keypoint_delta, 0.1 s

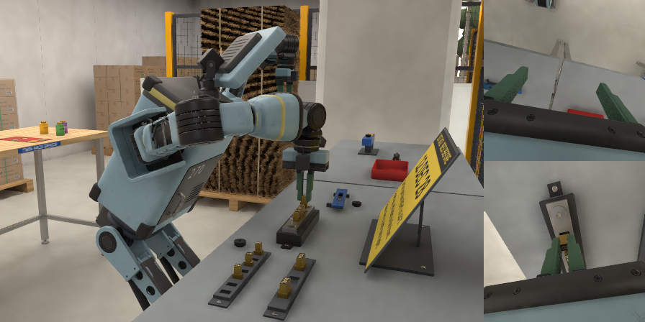R 165 313 1101, 0 100 0, 93 0 -36, 11. L 161 104 1652, 0 100 0, 35 0 94, 110. Base. Camera 393, 0 20 98, 100 -1 0

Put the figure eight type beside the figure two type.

R500504500504501497496501501 B500500500
